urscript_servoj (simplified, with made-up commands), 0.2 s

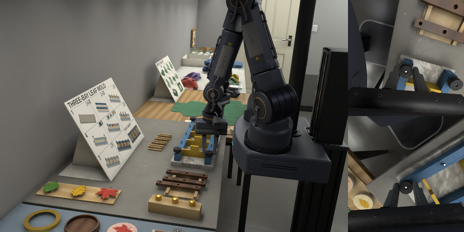R joints 18 19 3 145 -64 23 -104, 252 -255 68, 1 0 -100, 48 88 0, 29. L joints -55 40 -40 142 23 14 99, 260 125 68, 0 0 -100, 98 18 0, 28. Torso joints 589. Base. Camera 191 1263 570, 17 -94 -31, -98 -19 3
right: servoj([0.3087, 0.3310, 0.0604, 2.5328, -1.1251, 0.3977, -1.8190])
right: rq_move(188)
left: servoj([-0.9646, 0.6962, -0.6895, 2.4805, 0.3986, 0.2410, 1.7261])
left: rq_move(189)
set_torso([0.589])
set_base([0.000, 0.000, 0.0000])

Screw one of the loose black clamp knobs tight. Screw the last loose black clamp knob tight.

right: servoj([0.2268, 0.3331, -0.0310, 2.5322, -1.0928, 0.3734, -1.3462])
right: rq_move(254)
left: servoj([-0.9040, 0.6689, -0.6202, 2.4797, 0.1819, 0.2255, 1.4469])
left: rq_move(255)
set_base([0.000, 0.000, -0.0001])
